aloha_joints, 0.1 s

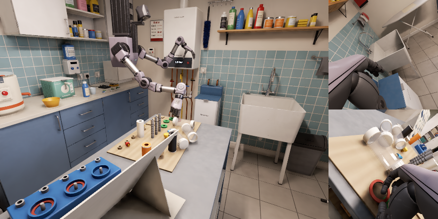R joints 38 6 48 -28 -93 84, 557 -429 27, -16 8 -98, -3 -100 -8, 6, tips 15 31 108, 22 62 110, 5 44 74, -11 40 66, -27 38 59. L joints 57 26 95 27 -115 2, 592 425 424, 0 0 -100, -100 0 0, 96, tips 15 12 123, 26 -105 124, 5 -106 125, -16 -106 122, -40 -102 103. Torso joints 795. Base. Camera 663 -1601 496, -16 93 -33, 98 17 1
[1.002, 0.460, 1.658, 0.476, -2.005, 0.043, 1.00, 0.015, 0.012, 0.123, 0.026, -0.105, 0.124, 0.005, -0.106, 0.125, -0.016, -0.106, 0.122, -0.040, -0.102, 0.103, 0.658, 0.113, 0.845, -0.488, -1.621, 1.474, 0.07, 0.015, 0.031, 0.108, 0.022, 0.062, 0.110, 0.005, 0.044, 0.074, -0.011, 0.040, 0.066, -0.027, 0.038, 0.059, 0.795, 0.000, 0.000, 0.000]

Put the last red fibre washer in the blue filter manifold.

[1.002, 0.460, 1.658, 0.476, -2.005, 0.043, 1.00, 0.015, 0.012, 0.123, 0.026, -0.105, 0.124, 0.005, -0.106, 0.125, -0.016, -0.106, 0.122, -0.040, -0.102, 0.103, 0.656, 0.114, 0.833, -0.487, -1.608, 1.481, 0.07, 0.015, 0.031, 0.108, 0.022, 0.062, 0.110, 0.005, 0.043, 0.074, -0.012, 0.040, 0.066, -0.027, 0.038, 0.059, 0.795, 0.000, 0.000, 0.000]
